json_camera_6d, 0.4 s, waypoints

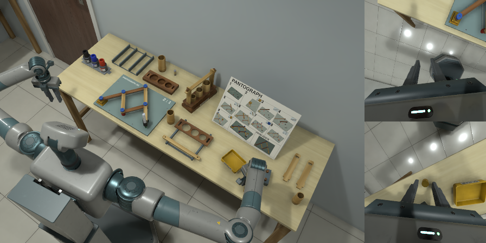R 327 343 1570, -1 56 83, -37 -77 51, 46. L -688 -121 1678, -1 55 83, 100 9 -5, 36. Base. Camera 1534, 0 -55 -83
{"right": {"position": [0.327, 0.343, 1.570], "rotation": [-0.927, 0.308, -0.213, -0.375, -0.772, 0.513], "gripper": 0.046}, "left": {"position": [-0.688, -0.121, 1.678], "rotation": [0.099, -0.829, 0.550, 0.995, 0.087, -0.048], "gripper": 0.036}, "base": [0.000, 0.000, 0.000]}

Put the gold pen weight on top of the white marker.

{"right": {"position": [0.329, 0.350, 1.585], "rotation": [-0.927, 0.312, -0.207, -0.375, -0.773, 0.511], "gripper": 0.046}, "left": {"position": [-0.688, -0.120, 1.678], "rotation": [0.099, -0.829, 0.550, 0.995, 0.086, -0.049], "gripper": 0.036}, "base": [0.000, 0.000, 0.000]}
